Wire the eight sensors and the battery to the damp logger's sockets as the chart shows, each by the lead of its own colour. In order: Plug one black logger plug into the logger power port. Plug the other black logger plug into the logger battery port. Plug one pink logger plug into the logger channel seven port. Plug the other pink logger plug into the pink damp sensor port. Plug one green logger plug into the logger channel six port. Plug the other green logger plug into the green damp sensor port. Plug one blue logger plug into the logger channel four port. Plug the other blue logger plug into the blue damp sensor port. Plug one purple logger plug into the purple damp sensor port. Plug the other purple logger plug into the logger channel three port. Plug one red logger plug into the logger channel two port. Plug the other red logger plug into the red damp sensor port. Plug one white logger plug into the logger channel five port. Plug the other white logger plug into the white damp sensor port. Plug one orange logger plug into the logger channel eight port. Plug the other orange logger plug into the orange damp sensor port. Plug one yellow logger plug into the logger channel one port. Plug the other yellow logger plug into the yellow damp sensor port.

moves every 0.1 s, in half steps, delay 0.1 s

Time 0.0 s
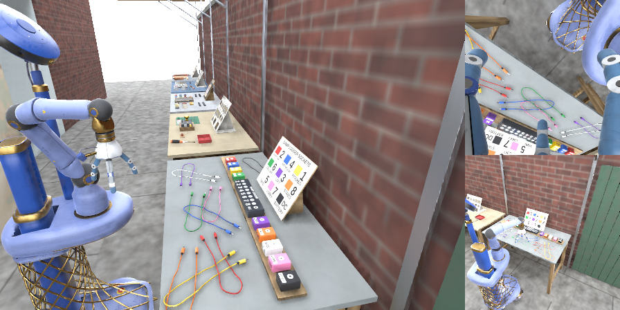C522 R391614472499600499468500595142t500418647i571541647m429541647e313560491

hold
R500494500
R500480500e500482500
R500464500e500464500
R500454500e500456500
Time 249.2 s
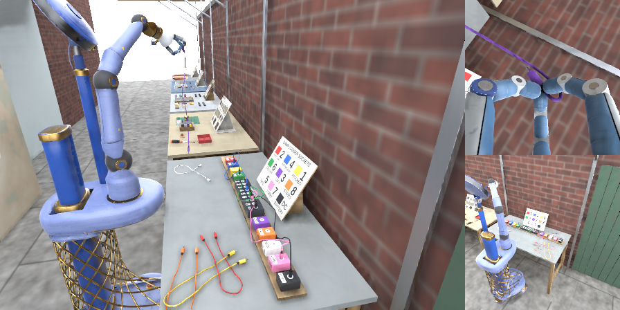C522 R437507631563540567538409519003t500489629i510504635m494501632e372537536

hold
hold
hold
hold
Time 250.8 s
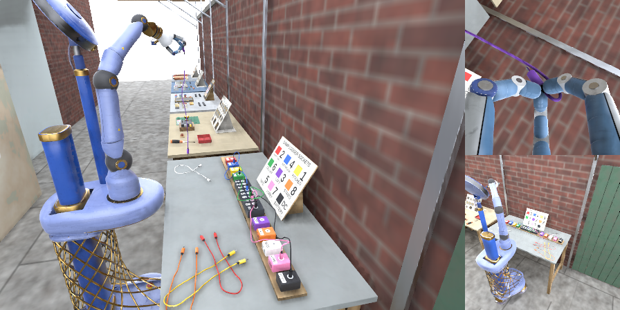C522 R437507631563540567538409519003t500489629i510504635m494501632e372537536

hold
hold
hold
hold
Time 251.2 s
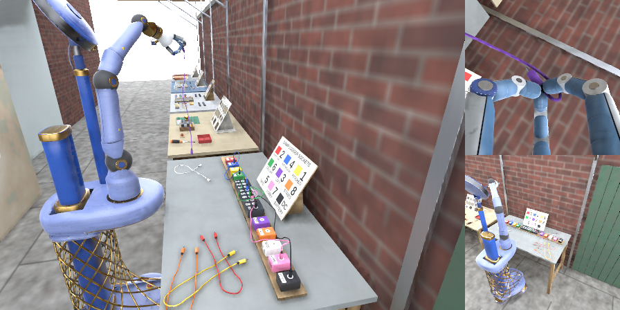C522 R437507631563540567538409519003t500489629i510504635m494501632e372537536

hold
hold
hold
hold
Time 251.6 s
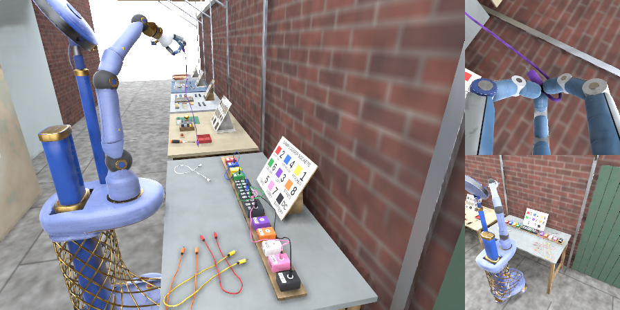C522 R437507631563540567538409519003t500489629i510504635m494501632e372537536

hold
hold
hold
hold
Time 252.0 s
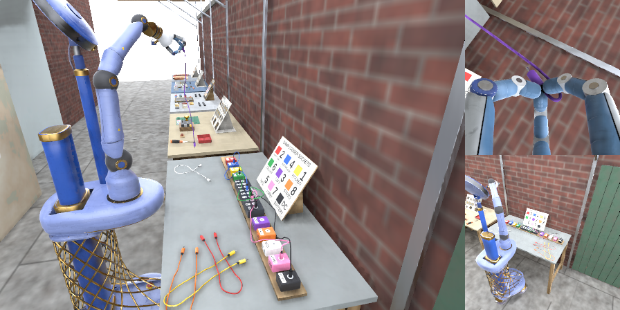C522 R437507631563540567538409519003t500489629i510504635m494501632e372537536

hold
hold
hold
hold
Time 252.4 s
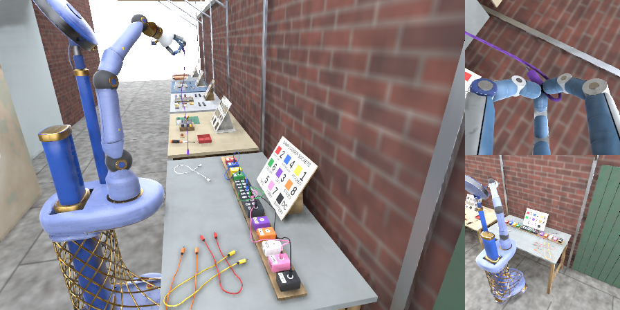C522 R437507631563540567538409519003t500489629i510504635m494501632e372537536

hold
hold
hold
hold
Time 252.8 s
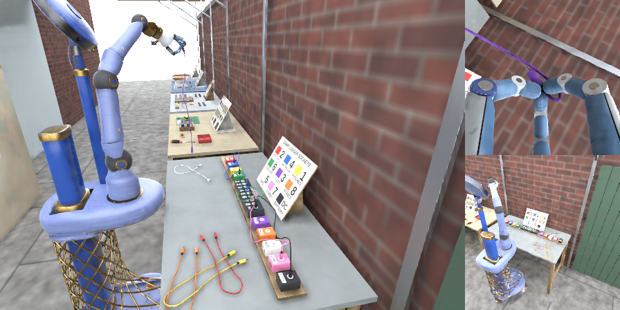C522 R437507631563540567538409519003t500489629i510504635m494501632e372537536

hold
hold
hold
hold
